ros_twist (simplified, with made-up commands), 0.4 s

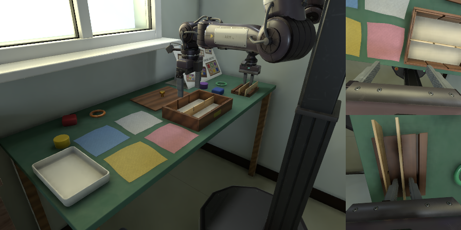R 274 -471 36, 0 0 -100, 100 -2 0, 24. L 308 127 180, 0 0 -100, 0 -100 0, 110. Base. Camera -126 826 482, 53 -72 -45, -81 -59 0

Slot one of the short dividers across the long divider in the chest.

right_twist: {linear: {x: 0.000, y: 0.004, z: 0.000}, angular: {x: 0.00, y: 0.00, z: 0.00}}
right_gripper: {position: 0.024}
left_twist: {linear: {x: 0.000, y: 0.000, z: 0.000}, angular: {x: 0.00, y: 0.00, z: 0.00}}
left_gripper: {position: 0.110}
cmd_vel: {linear: {x: 0.000, y: 0.000}, angular: {z: 0.000}}
